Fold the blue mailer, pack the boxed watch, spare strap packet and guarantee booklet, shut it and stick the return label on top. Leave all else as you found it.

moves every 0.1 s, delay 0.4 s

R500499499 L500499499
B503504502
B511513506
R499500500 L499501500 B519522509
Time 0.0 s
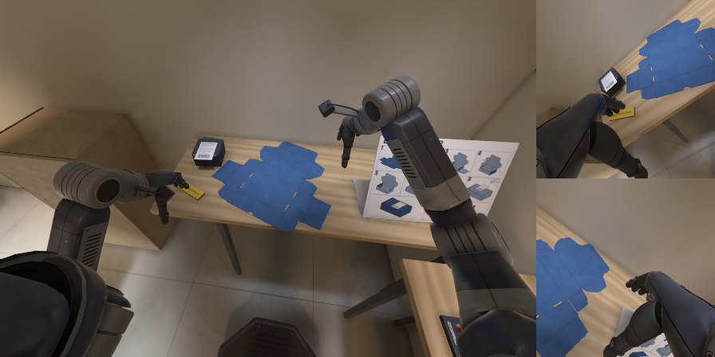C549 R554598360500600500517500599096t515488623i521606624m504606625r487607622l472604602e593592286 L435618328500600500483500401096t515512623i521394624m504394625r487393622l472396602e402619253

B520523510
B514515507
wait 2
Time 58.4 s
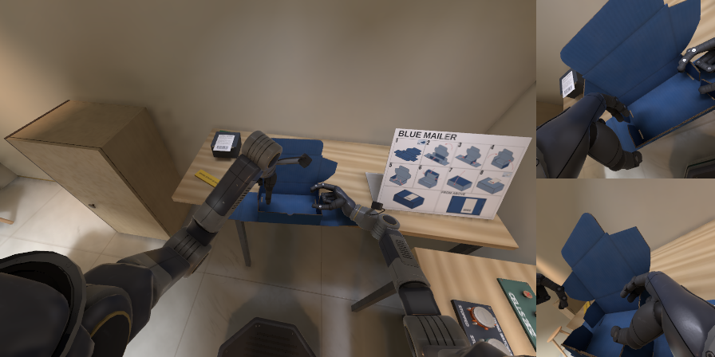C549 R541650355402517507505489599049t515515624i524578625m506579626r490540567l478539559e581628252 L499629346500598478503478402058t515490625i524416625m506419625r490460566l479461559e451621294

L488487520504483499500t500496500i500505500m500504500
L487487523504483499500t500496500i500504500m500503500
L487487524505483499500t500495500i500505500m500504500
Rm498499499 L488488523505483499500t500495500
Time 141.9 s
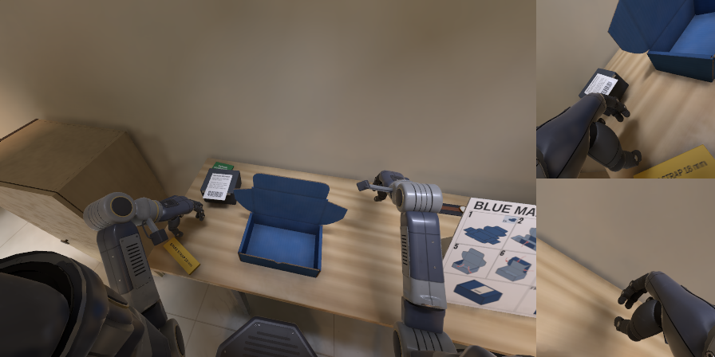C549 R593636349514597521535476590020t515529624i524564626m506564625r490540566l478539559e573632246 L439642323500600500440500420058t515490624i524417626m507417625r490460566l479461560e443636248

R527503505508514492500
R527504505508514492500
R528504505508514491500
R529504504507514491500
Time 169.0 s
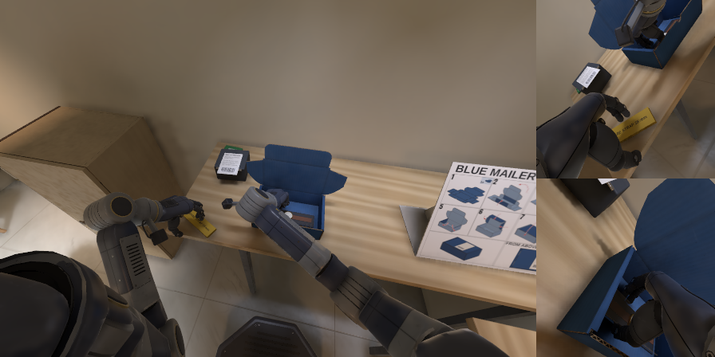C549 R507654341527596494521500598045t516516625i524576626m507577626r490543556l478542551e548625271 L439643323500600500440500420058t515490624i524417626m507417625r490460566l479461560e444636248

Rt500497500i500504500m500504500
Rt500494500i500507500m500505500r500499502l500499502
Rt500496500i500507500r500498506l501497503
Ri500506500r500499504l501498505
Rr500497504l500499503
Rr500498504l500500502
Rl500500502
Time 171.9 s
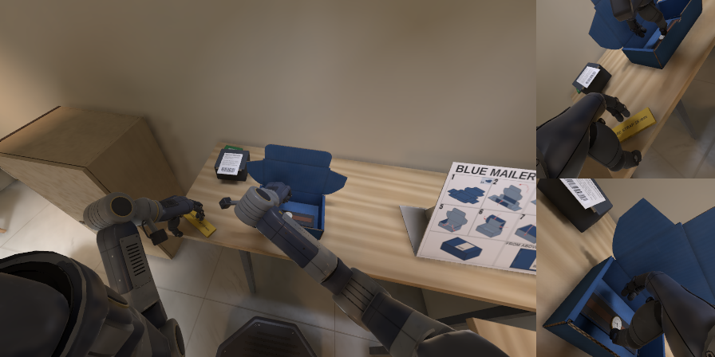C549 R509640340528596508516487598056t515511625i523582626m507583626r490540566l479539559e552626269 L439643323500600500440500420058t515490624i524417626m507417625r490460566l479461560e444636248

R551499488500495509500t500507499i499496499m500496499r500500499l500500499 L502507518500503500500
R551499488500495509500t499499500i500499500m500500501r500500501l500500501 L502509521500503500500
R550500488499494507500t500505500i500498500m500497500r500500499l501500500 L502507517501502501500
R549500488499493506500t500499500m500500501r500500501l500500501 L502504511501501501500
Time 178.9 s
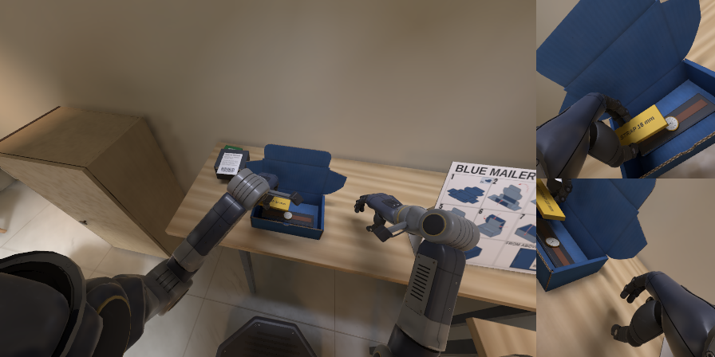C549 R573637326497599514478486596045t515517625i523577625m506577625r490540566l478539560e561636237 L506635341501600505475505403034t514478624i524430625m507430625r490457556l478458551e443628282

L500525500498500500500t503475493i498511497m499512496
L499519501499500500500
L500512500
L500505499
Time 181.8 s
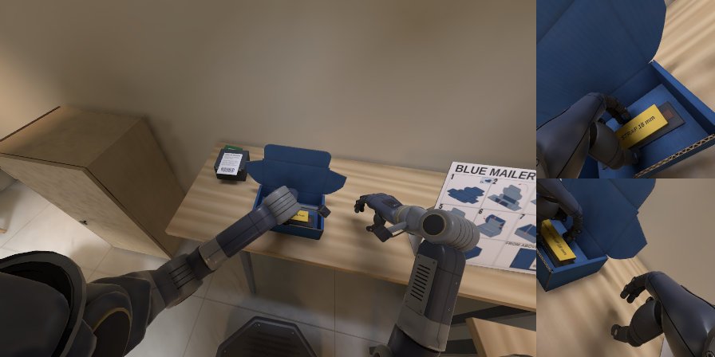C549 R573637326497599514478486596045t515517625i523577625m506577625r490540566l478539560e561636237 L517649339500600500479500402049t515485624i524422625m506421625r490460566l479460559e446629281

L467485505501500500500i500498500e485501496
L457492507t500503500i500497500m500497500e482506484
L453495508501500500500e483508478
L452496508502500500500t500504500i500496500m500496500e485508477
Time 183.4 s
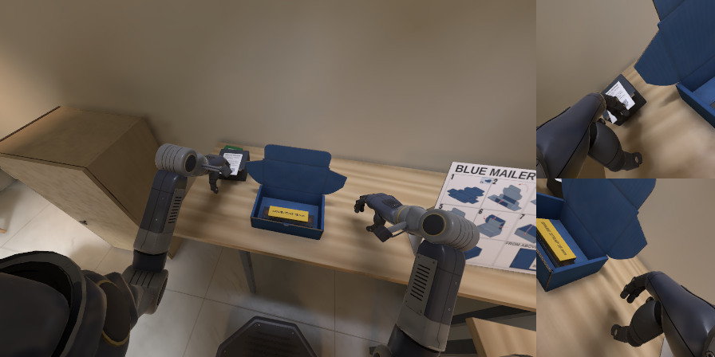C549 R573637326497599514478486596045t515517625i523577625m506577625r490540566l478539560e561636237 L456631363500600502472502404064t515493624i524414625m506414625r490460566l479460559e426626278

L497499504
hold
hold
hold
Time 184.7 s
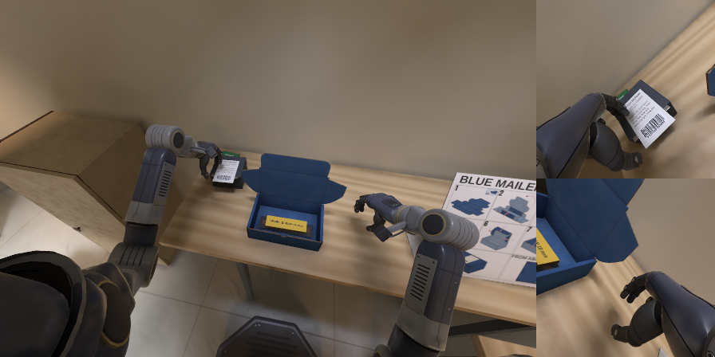C549 R573637326497599514478486596045t515517625i523577625m506577625r490540566l478539560e561636237 L450630373500600500467500406064t515493624i524414625m506414625r490460566l479460559e423620286

hold
hold
hold
hold
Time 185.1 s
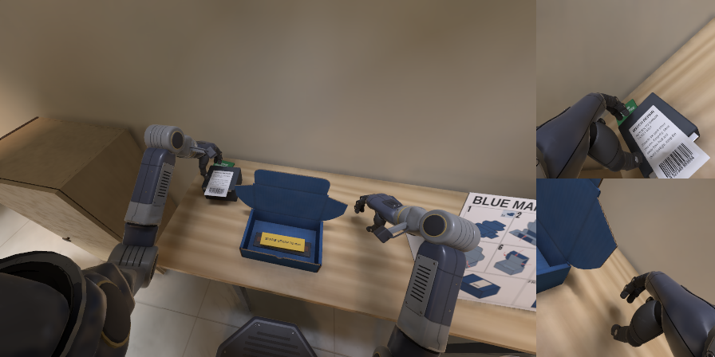C550 R573637324497599513478486597045t515517625i523577625m506577625r490540566l478539560e560636234 L450630371500600500467500406064t515493624i524414625m506414625r490460566l479461559e422621284

hold
hold
hold
hold
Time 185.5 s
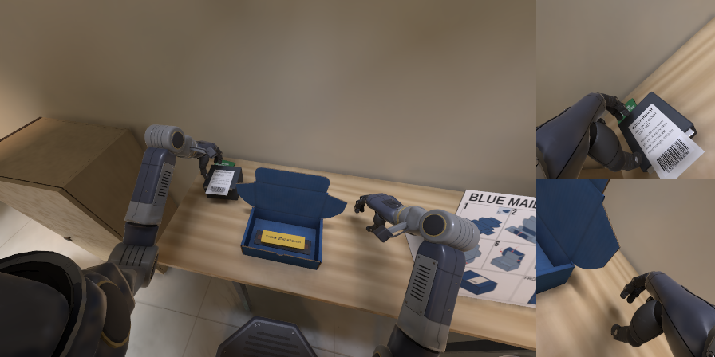C549 R573637326497599513478486596045t515517625i523577625m506577625r490540566l478539560e561636237 L450630373500600500467500406064t515493624i524414625m506414625r490460566l479461560e423620286

hold
L501500505
L502500513
L502500524
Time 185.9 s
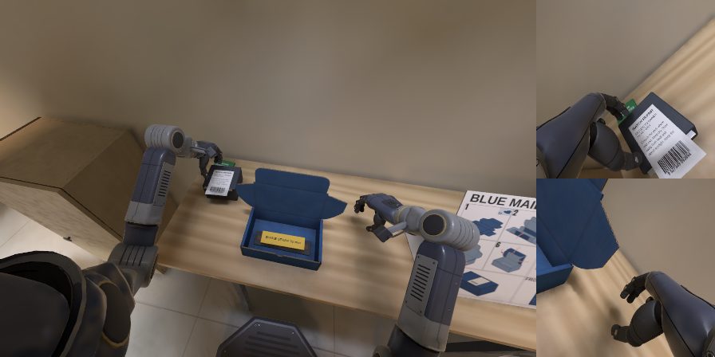C549 R573637325497599514478486596045t515517625i523577625m506577625r490540566l478539560e561636237 L450630372500600500467500406064t515493624i524414625m506414625r490460566l479461560e423621286

L503501534
L504503540
L505506543
L506510537
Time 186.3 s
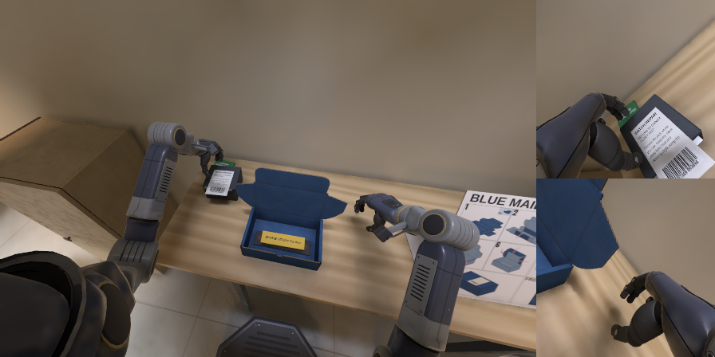C549 R573637325497599514478486596045t515517625i523577625m506577625r490540566l478539560e561636237 L450630379500600500467500406064t515493624i524414625m506414625r490460566l479461560e423618290

L505511526
L503507513
hold
hold
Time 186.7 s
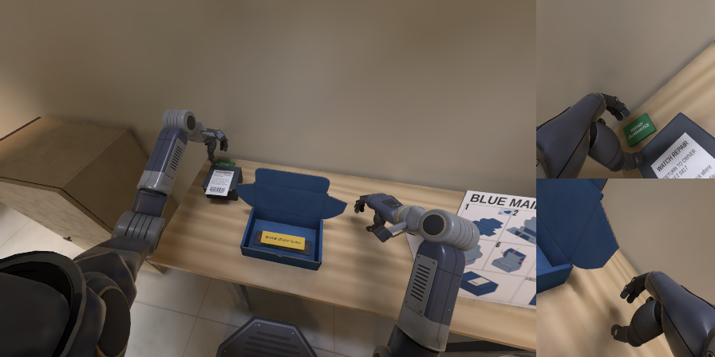C549 R573637325497599514478486596045t515517625i523577625m506577625r490540566l478539560e561636236 L452633395500600499467499406064t515493624i524414625m506414625r490460566l479461560e425610299

hold
L501506502500499500500t500501500i500499500m500499500
L502513505
L502519504500498500500
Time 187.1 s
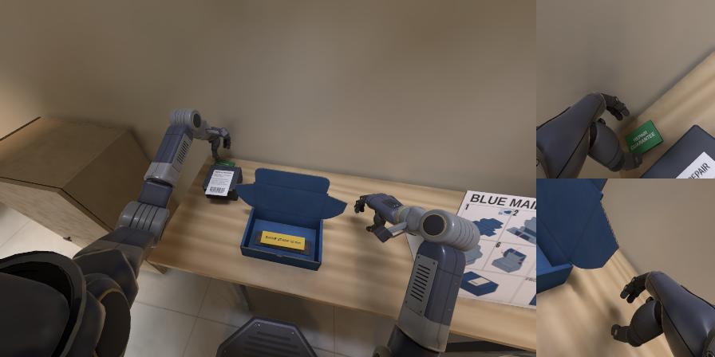C549 R573637325497599514478486596045t515517625i523577625m506577625r490540566l478539560e561636236 L453635400500600500467500406064t515493624i524414625m506414625r490460566l479461560e427607304

L502523503
L501525501
L500523500
L500521499
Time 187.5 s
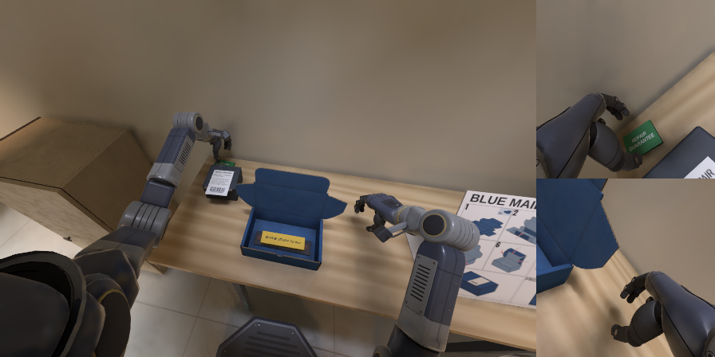C549 R573637325497599514478486596045t515517625i523577625m506577625r490540566l478539560e561636236 L454641402500600500469500405065t515493624i524413625m506413625r490460566l479461560e429607304

L500517499
L500513499
L501509499
hold
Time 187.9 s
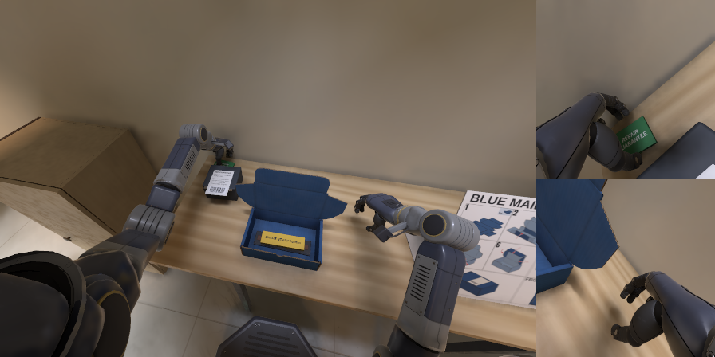C549 R573637325497599514478486596045t515517625i523577625m506577625r490540566l478539560e561636236 L454652402500600500469500405066t515493624i524413625m506413625r490460566l479461560e431610302

L500502498
Lt501500500
Lt501492500i500509500m500508500
Lt501488500i500512500m500512500
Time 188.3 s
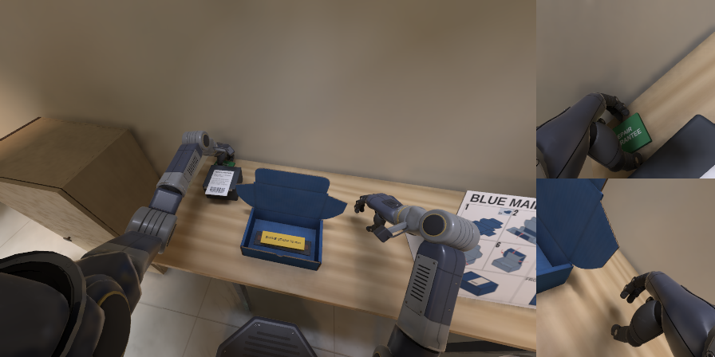C549 R573637325497599514478486596045t515517625i523577625m506577625r490540566l478539560e561636237 L454656403500600500469500405065t514493624i524413625m506413625r490460566l479461560e432610302

hold
Lt500495500m500505500
Lt500493500
Lt501478497i499510499m500509498r500500497l500499498
Lt503463491i498517497m500516495l501500497
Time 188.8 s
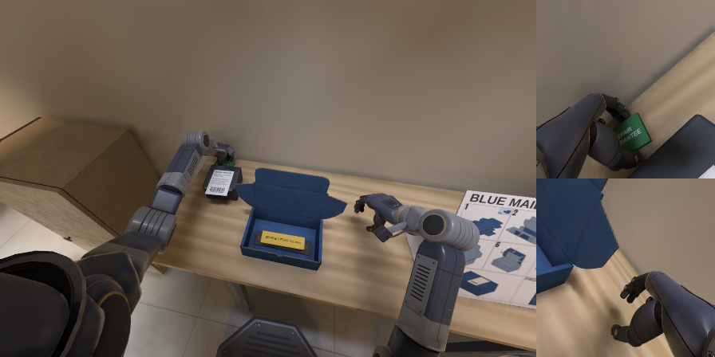C549 R573637325497599514478486596045t515517625i523577625m506577625r490540566l478539560e561636237 L454656403500600500469500405053t515489625i524421625m506421625r490460566l479461560e432610302

Lt504459489i498519496m500518495r500500497
Li498521495m499520494r500500497l501499497
Lt503463490i498520496m499519495r500500497l501500497
Lt503467491i499518496m499517495r500500497
Lt502471493i499516497m500515496r500500497l500500498
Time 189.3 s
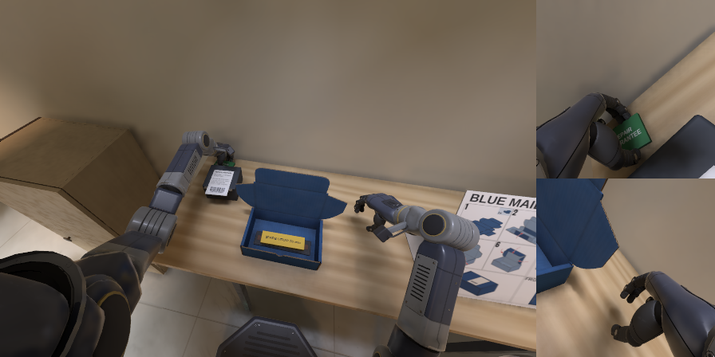C549 R573637326497599514478486596045t515517625i523577625m506577625r490540566l478539560e561636237 L454656403500600500469500405049t515487624i524423625m507423625r490460563l479461557e432610302

Lt502475495i499514498m500513497l500500498
L500498498t501479497i499511499m500511498r500499497
L500492498t501480497m499510498l500499498
L499481498t501481498i499510499e494495502
L499469497t501482498m500509498r499499499e492493503
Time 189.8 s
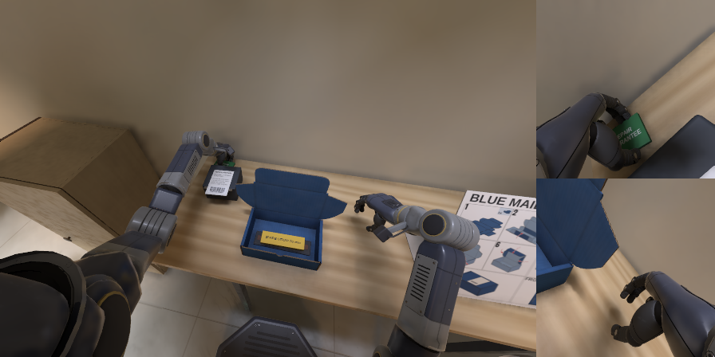C549 R573637325497599514478486596045t515517625i523577625m506577625r490540566l478539560e561636237 L454656403500600500469500405049t515487624i524423625m506423625r490460559l479461554e432610302

L499461495t502480497i499510498l500499499e493492504
L499457493t502476496i499511498m500510497r499499499
L498463488t502475496i499512498m499511497r500498499l500499499
L496473482t502473496i499513498m499512497
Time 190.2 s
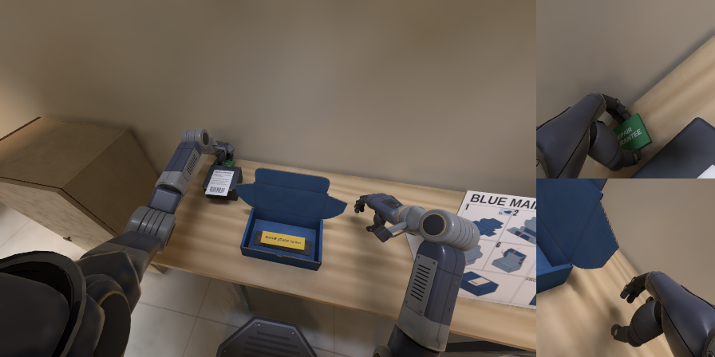C549 R573637325497599513478486596045t515517625i523577625m506577625r490540566l478539560e561636236 L454650402500600500469500405050t515488624i524423626m506423625r491459557l479460552e429609302

L497484483t502473495
L499493491
hold
hold
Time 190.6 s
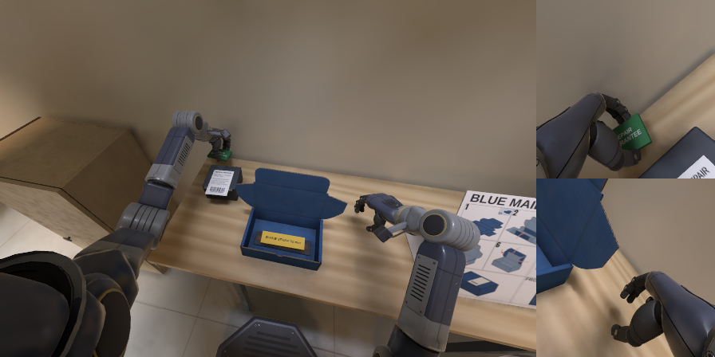C549 R573637325497599514478486596045t515517625i523577625m506577625r490540566l478539560e561636236 L453635399500600500469500405050t515488624i524423625m506423625r490458556l478459551e427607303

hold
L500499499t502475496 B496501499
B486503498
B471505496
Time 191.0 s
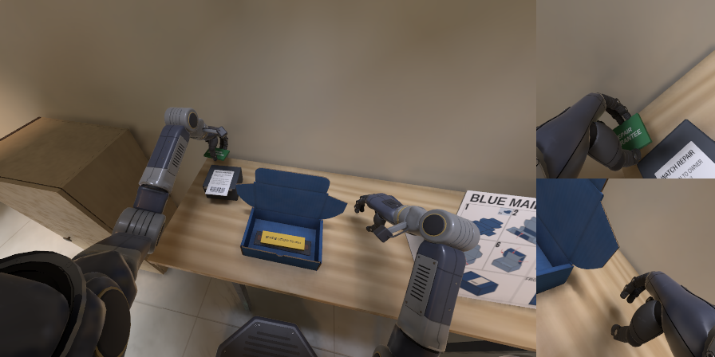C549 R573637325497599514478486596045t515517625i523577625m506577625r490540566l478539560e561636237 L453631395500600500469500405049t515488624i524423626m506423625r490457556l478458551e426609301

B458507494
B449509493
B446510493
B447510493
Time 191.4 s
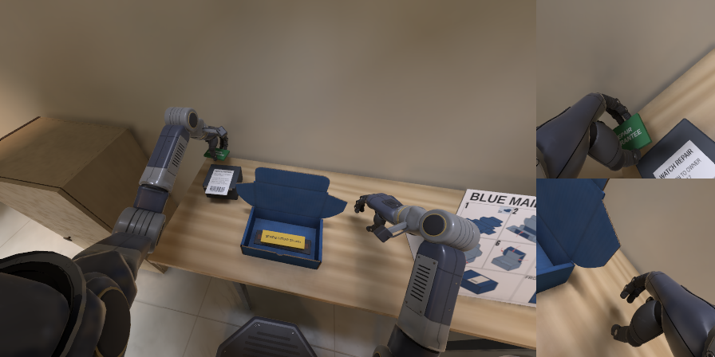C550 R572638324497599513478487597045t515517625i523577625m506577625r490540566l478539560e559636232 L452632394500600499469499405050t515488624i524423626m506423625r490457556l478458551e424609297

B454509493
B465507495
B479504497
B492501499
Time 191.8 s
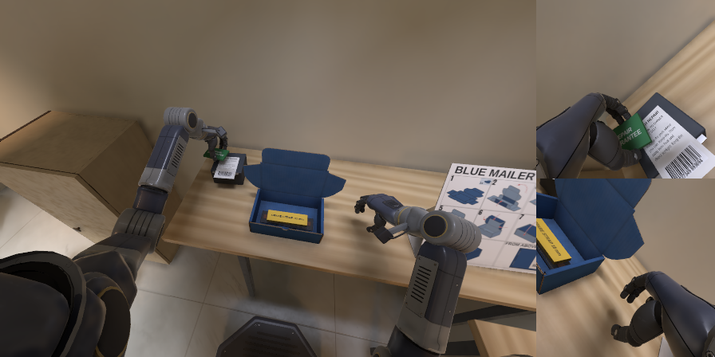C549 R573637325497599514478486596045t515517625i523577625m506577625r490540566l478539560e560636234 L452631395500600500469500405050t515488624i524423626m506423625r490457556l478458551e425609299

hold
hold
hold
hold
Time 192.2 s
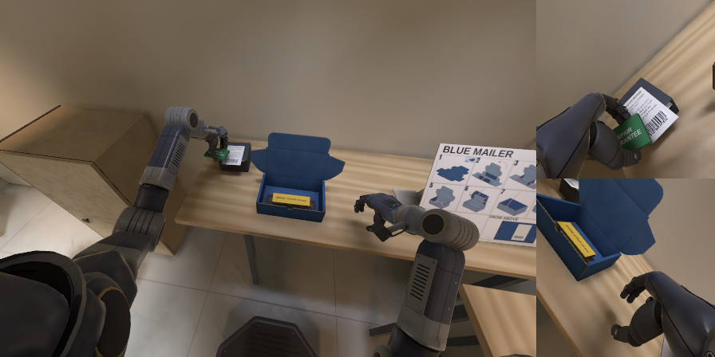C549 R573637326497599514478486596045t515517625i523577625m506577625r490540566l478539560e562636238 L453631396500600500469500405050t515488624i524423626m506423625r490457556l478458551e426609303

hold
hold
hold
hold
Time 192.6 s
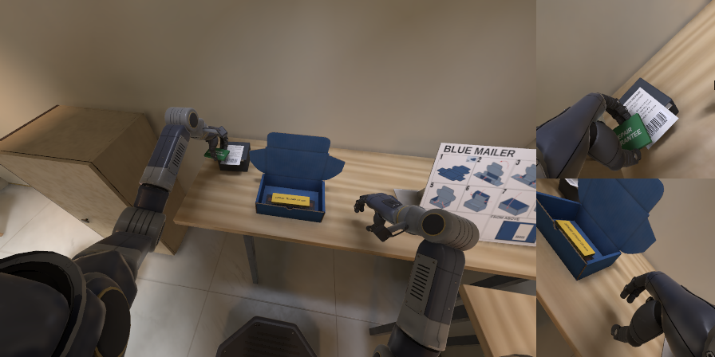C549 R573637325497599513478486596045t515517625i523577625m506577625r490540566l478539560e561636236 L452631395500600500469500405050t515488624i524423626m506423625r490457556l478458551e425609300

hold
L501497484500496500500
L503496470500492500500
L512499462501493500500
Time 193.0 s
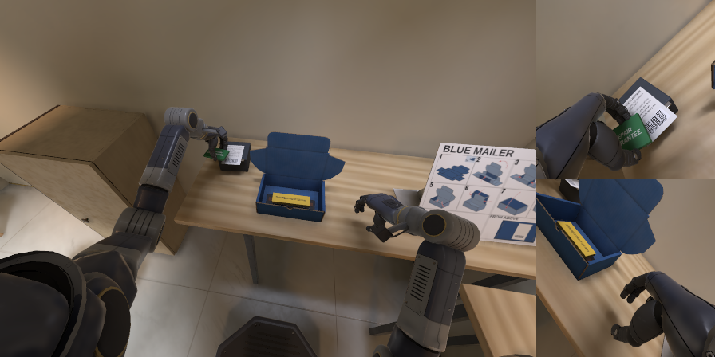C549 R573637325497599514478486596045t515517625i523577625m506577625r490540566l478539560e561636236 L452631395500600500469500405050t515488624i524423626m506423625r490457556l478458551e426609301

L522502458502495500500
L529505458502496499500
L532506460502497499500
L535505464501498500500
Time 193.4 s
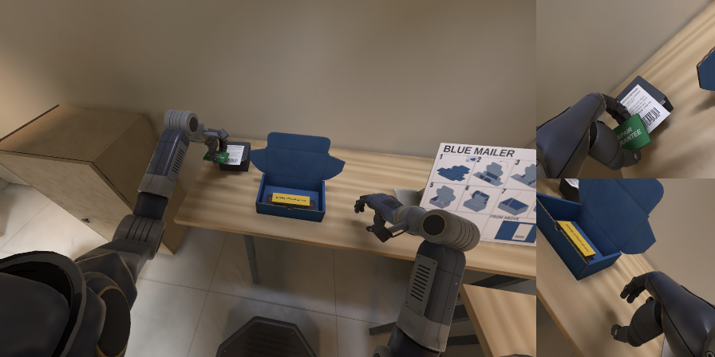C549 R573637325497599514478486596045t515517625i523577625m506577625r490540566l478539560e561636236 L454630387500600500476500403050t515488624i524423626m506423625r490457556l478458551e426616294

L538504469501498500500
L542503476e512505496
L546502481e511500505
L548501485
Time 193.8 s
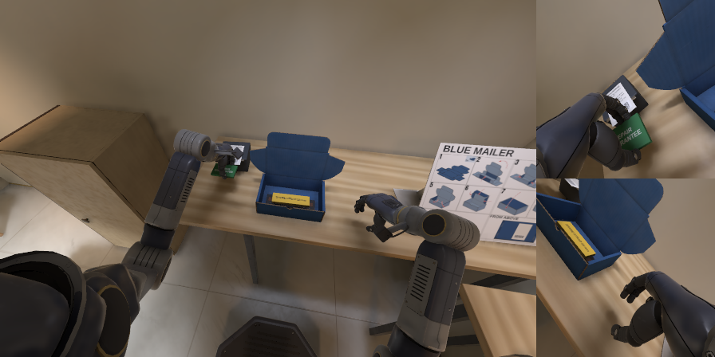C549 R573637325497599513478486596045t515517625i523577625m506577625r490540566l478539560e561636237 L467633369501600504482504402050t515488624i524423626m506423625r490457556l478458551e431625283

L550501488
L550501490
L550501490
L549501490
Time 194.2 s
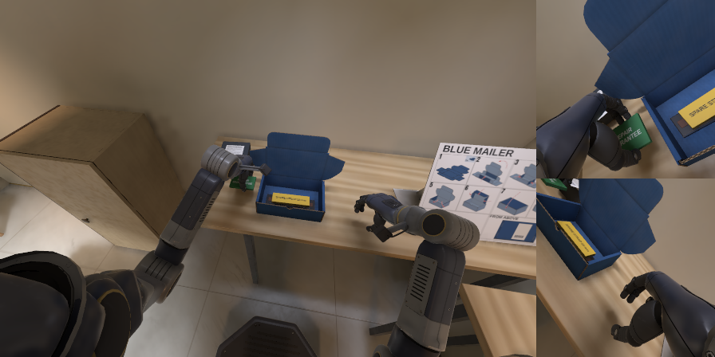C549 R573637326497599514478486596045t515517625i523577625m506577625r490540566l478539560e561636237 L486634360501600505483505402050t515488624i524423626m506423625r490457556l478458551e437627283

L546502491
L535510494499500500500e517492512
L523518497498500500500
L511522500497500500500
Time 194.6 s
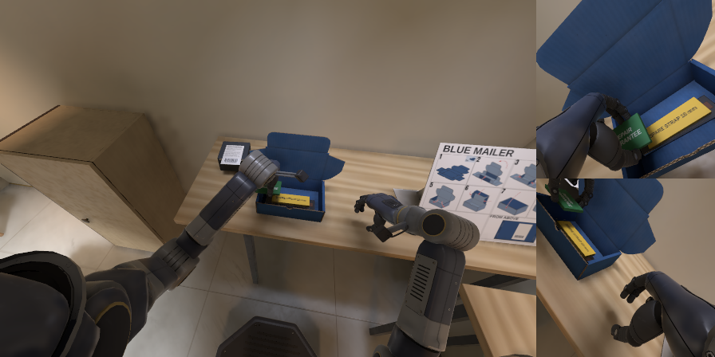C549 R573637325497599514478486596045t515517625i523577625m506577625r490540566l478539560e561636237 L506635356501600505483505402050t515488624i524423626m506423625r490457556l478458551e444624289

L502523501497500500500
L499519500
L499512499
hold
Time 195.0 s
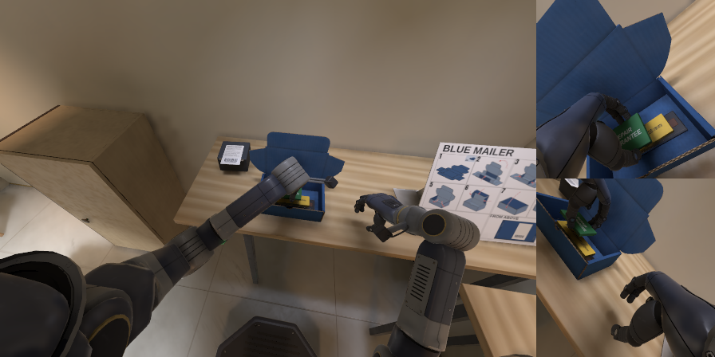C549 R573637325497599514478486596045t515517625i523577625m506577625r490540566l478539560e561636237 L522641353500600502483502401050t515488625i524423626m506423625r490457556l478458551e453621293

L499501499
hold
hold
Lt501488499i499506499m500506499
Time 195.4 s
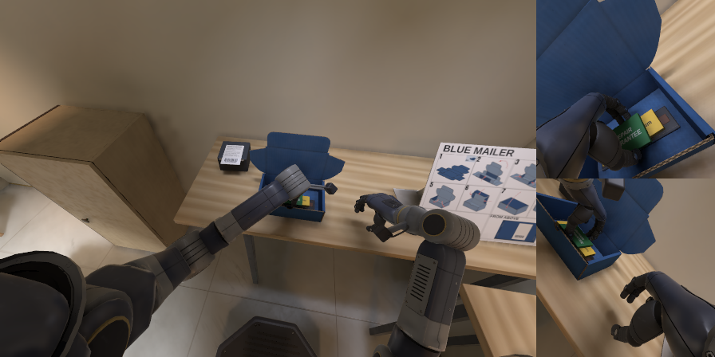C549 R573637325497599514478486596045t515517625i523577625m506577625r490540566l478539560e561636237 L523648354500600500483500401050t515488625i524423626m506423625r490457556l478458551e452622292

Lt500499500i500500501m500501500
Lt500501500i500498500m500498500
Lt500502500i500497500m500497500
Lt500503500i500496500m500496500
Lt500506500i500492500m500493500r500501502l500501501
Lt500504500i500494500r500503503l500502505
Lt500501500r500502506l500501504
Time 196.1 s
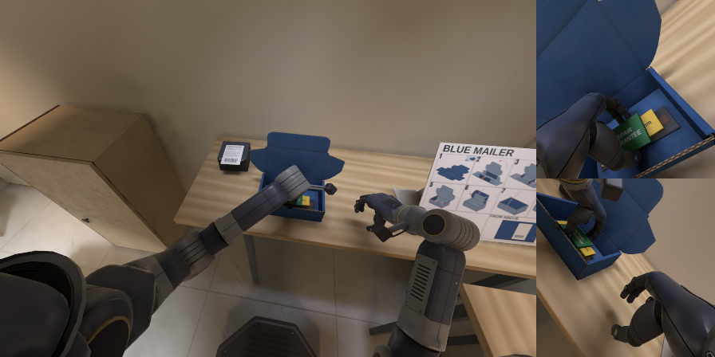C549 R573637326497599514478486596045t515517625i523577625m506577625r490540566l478539560e561636237 L523648354500600500483500401054t515490625i524421626m506421625r490457556l478458551e452623292

Lt500498500r500501504l501502504
Lr500500503l501501504
Lr500500502l501501504
Lr500500502l500499503
